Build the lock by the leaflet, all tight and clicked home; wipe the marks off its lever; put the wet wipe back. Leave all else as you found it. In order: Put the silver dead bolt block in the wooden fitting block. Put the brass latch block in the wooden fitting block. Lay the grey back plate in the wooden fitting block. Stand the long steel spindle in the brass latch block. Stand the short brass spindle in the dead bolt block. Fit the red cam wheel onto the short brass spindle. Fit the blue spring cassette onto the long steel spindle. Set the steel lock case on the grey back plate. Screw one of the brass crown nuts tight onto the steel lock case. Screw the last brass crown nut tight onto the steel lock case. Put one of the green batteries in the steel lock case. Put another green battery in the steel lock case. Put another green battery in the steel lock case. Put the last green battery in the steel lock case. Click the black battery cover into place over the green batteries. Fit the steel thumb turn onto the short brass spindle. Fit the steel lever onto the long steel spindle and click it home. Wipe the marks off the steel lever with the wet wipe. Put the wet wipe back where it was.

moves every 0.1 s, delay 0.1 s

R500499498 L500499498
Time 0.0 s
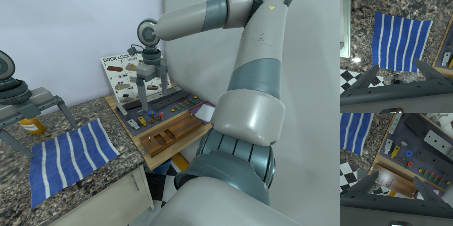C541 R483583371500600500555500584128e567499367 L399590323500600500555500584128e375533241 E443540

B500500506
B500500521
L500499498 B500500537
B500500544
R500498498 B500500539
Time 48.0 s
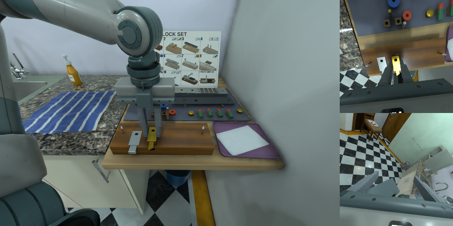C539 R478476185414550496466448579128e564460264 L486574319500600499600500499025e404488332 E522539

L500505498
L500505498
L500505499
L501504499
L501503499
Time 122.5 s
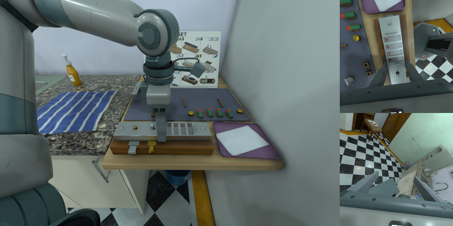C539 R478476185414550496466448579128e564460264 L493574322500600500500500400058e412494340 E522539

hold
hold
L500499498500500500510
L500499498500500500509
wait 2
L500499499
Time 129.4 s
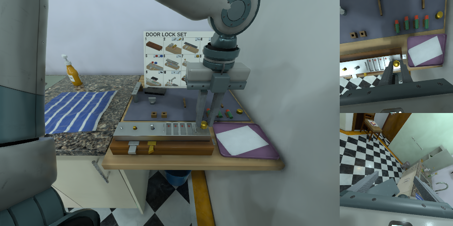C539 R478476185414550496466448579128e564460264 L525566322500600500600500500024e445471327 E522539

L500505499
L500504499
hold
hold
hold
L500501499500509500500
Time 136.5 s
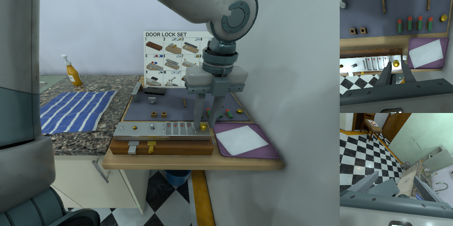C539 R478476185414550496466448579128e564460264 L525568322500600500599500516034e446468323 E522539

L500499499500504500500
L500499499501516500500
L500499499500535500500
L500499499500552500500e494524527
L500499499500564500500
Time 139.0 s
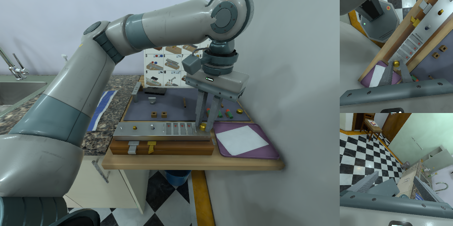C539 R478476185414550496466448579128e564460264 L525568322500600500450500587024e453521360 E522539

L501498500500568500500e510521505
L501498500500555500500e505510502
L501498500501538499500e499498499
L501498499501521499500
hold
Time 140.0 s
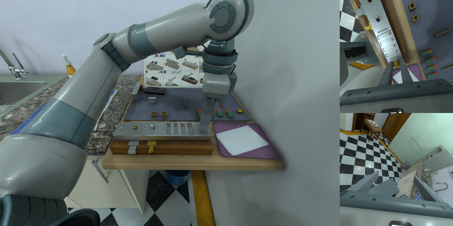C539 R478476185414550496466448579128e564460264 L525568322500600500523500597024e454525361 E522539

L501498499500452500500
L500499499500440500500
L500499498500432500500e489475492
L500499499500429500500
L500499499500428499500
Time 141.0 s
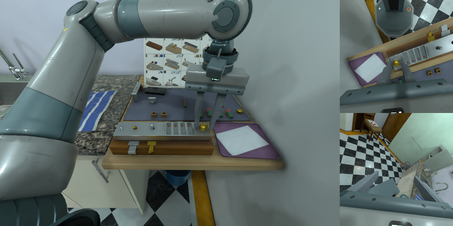C539 R478476184414550496466448579128e564460264 L525568322500600500400500491033e446504353 E522539

L500499499500428499500
L500499499500428499500e494471483
L500499499500428500500
L500499499500428500500e497470480
L500499499500428500500
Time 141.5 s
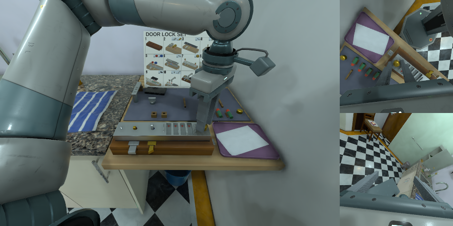C539 R478476184414550496466448579128e564460264 L525568322500600500449500414033e444492346 E522539

L500499499500428500500e498470476
L500499499500428500500
L500499499500428499500e500469473
L500498499500428499500
L499498499500428499500e503468469
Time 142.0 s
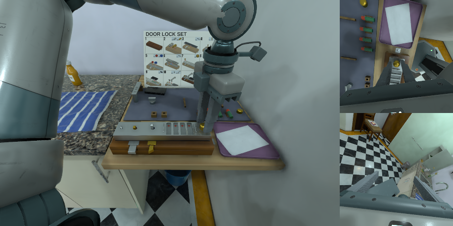C539 R478476185414550496466448579128e564460264 L525568322500600500557500418033e444479335 E522539

L499499499500428500500
L500499499500428500500e509468464
L500499499500428500500
L500499499500429499500
L500499499500437499500e507484478
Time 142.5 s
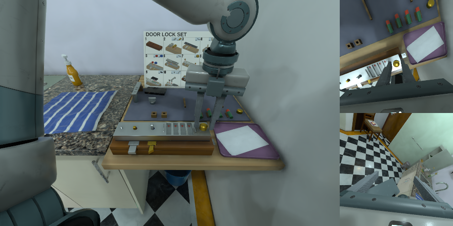C539 R478476185414550496466448579128e564460264 L525568322500600500600500498033e447466320 E522539

L500499499500449499500e502496495
L500499499500468500500e498505508
L499500500500487500479e496511515
L500500499500509500500e492522528
L500500499500528500500
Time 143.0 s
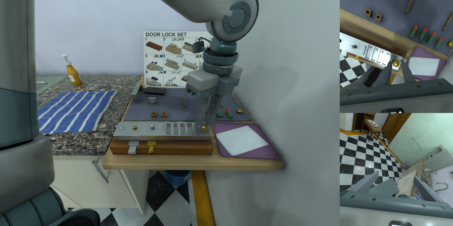C539 R478476185414550496466448579128e564460264 L525568322500600500587500549024e447467322 E522539

L500500499500547500500
L500500499500561500500
L500500499500569500500e495533534
L500500499500572500500
L500499499500573500500e498532529
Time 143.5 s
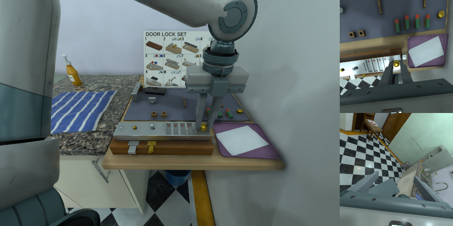C539 R478476185414550496466448579128e564460264 L525568322500600501595500470024e444480336 E522539

L500499499500573500500
L500499499500572500500e502531525
L500499499500572500500
L500499499500572500500e504530521
L500499499501572500500
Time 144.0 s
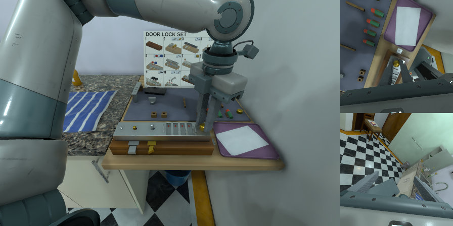C539 R478476185414550496466448579128e564460264 L525568322501600500521500402024e444493347 E522539

L500499499501572500500
L500499499501571500500e506529516
L500499500501570500500e505522512
L500499500501568500500e505518509
L500499500501568500500
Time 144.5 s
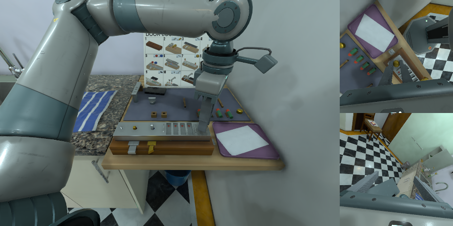C539 R478476185414550496466448579128e564460264 L525568322500600500435500424024e446504353 E522539

L500499500501570500500e507523511
L500499500501571500500
L500499500501572500500
L500499500501572500500e510527510
L500499500501572500500
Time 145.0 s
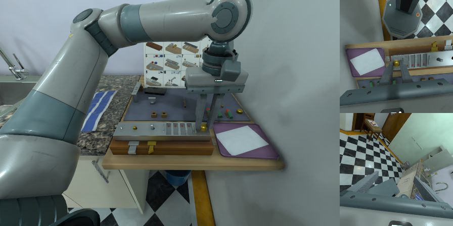C539 R478476185414550496466448579128e564460264 L525568322500600500401500516024e450515358 E522539

L500499500501572500500
L500499500501572500500e511526508
L501499500500572500500
L501499500501571500500e510523506
L501499500501565500500e505510502
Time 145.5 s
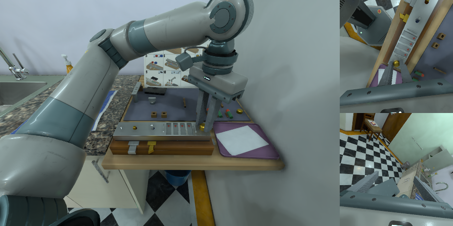C539 R478476185414550496466448579128e564460264 L525568322500600500464500593024e454526361 E522539

L501499500501555500500e498496499
L501499499501537500500
L500499499501520500500
hold
hold
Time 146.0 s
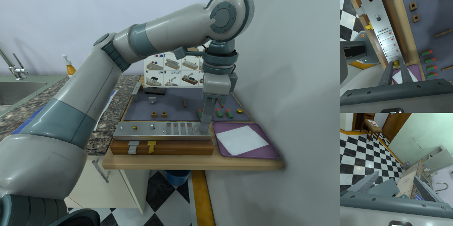C539 R478476185414550496466448579128e564460264 L525568322500600500525500597024e454525361 E522539

hold
L501499499500486500510
L501499499500471500509e494488497
L500499499500453500500
L500499499501440500500
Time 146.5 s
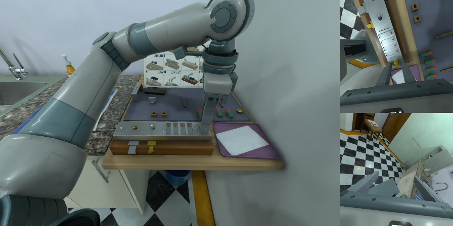C539 R478476184414550496466448579128e564460264 L525568322500600500499500600033e453522360 E522539

L500499499501432500500e489474492
L500499499500429500500
L500499499500428499500e488473490
L500499499500428499500
L499499499500428499500e490472488
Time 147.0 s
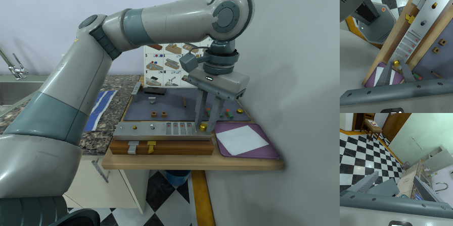C539 R478476184414550496466448579128e564460264 L525568322500600500415500553033e449511356 E522539

L499499499500428500500
L500499499500428500500e491472487
L500499499500428500500
L500499499500428499500e493472484
L500498499500428499500
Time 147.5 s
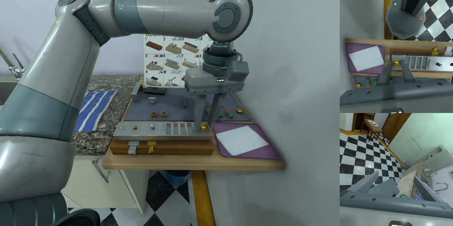C539 R478476185414550496466448579128e564460264 L525568322500600500412500453033e445499350 E522539

L500498499500428499500e495471481
L500499499500428500500
L500499499500428500500e498470478
L500499499500428500500
L500499499500428500500e499469475
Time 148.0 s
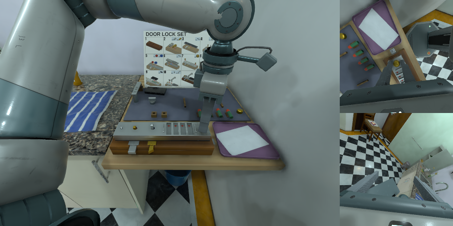C539 R478476185414550496466448579128e564460264 L525568322500600500486500401033e444487342 E522539

L500499499500428499500
L500499499500428499500e502468472
L500499499500428499500
L499499499500428500500e506468467
L500499499500428500500
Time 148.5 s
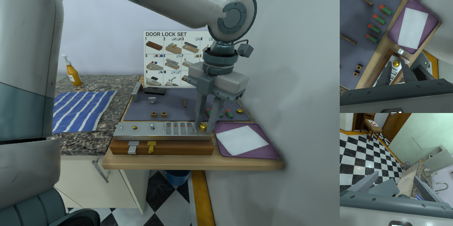C539 R478476185414550496466448579128e564460264 L525568322500600500578500438033e445474330 E522539

L500499499500428500500e510469462
L500498499500430499500
L500498500500438499500e506484477
L500499500500449499500e501497496
L500500500500468500500e498506509
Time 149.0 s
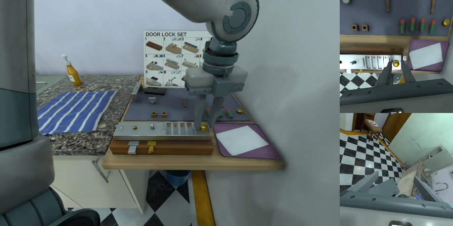C539 R478476185414550496466448579128e564460264 L525568322500600500595500531033e448465318 E522539

L499501499500486500479e496511516
L499500499500508500500e492521528
L500499499500527500500
L500499499500546500500
L500499499500560500500
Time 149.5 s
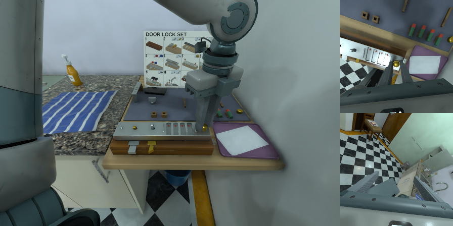C539 R478476185414550496466448579128e564460264 L525568322500600500594500534024e445472328 E522539

L500499499500568500500e494533534
L500499499500571500500
L500499499500572500500e498532528
L500499499500572500500
L500499499500572500500e501531524
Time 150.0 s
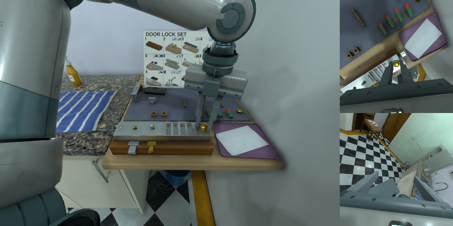C539 R478476185414550496466448579128e564460264 L525568322500600501574500432024e444486341 E522539

L500499499500572500500
L500499499500572500500
L500499499500572500500e505530520
L500499499500572500500
L500499499501571500500
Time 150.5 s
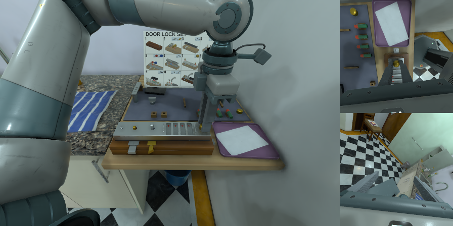C539 R478476185414550496466448579128e564460264 L525568322501600500489500401024e445498350 E522539

L500499500501570500500e505522512
L500499500501568500500e505518509
L500499500501568500500
L500499500501569500500e507524511
L500499500501571500500
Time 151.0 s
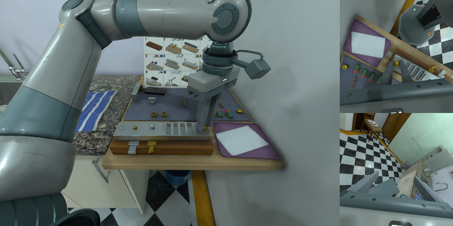C539 R478476185414550496466448579128e564460264 L525568322500600500410500456024e447508355 E522539

L500499500501572500500e509525510
L500499500501572500500
L500499500501572500500
L500499500501572500500e511525508
L501499500501572500500
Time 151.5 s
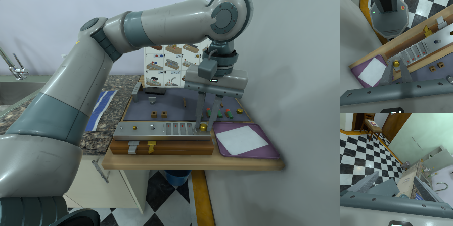C539 R478476185414550496466448579128e564460264 L525568322500600500423500564024e451519359 E522539

L501499500501572500500
L501499500501572500500e512525506
L501499500500565500500e504509502
L501499500500554500500e497495499
L501499500500536500500
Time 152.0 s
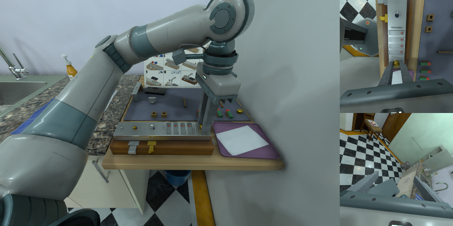C539 R478476185414550496466448579128e564460264 L525568322500600500509500600024e455526361 E522539

hold
hold
hold
hold
L500499499500500500500
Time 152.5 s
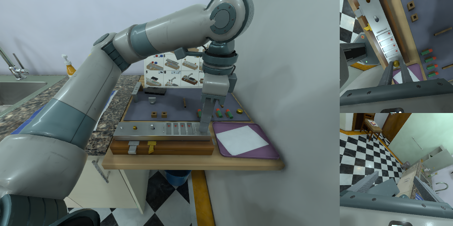C539 R478476185414550496466448579128e564460264 L525568322500600500526500597024e454525361 E522539

hold
hold
hold
L500499499500500500500
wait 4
L500499499500485500510
L501499499500470500500
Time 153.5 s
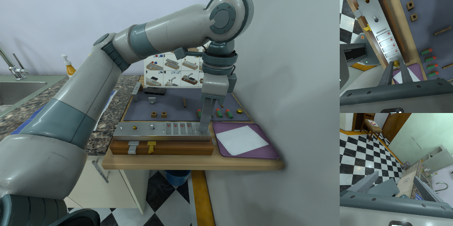C539 R478476185414550496466448579128e564460264 L525568322500600500524500597032e454525361 E522539

L501499499500452500500
L501499498500440499500e489478494
L500499499500432499500
L500499499500429500500
L499499499500428500500e490473490
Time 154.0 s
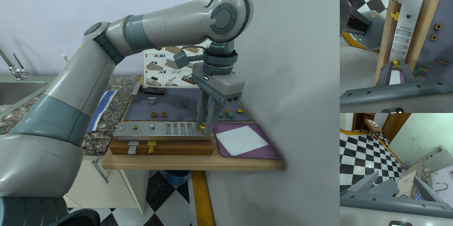C539 R478476184414550496466448579128e564460264 L525568322500600500436500577034e450516358 E522539

L500499499500428500500
L500498499500428499500e490472488
L500499498500428499500
L500499499500428500500e492471486
L500499499500428500500
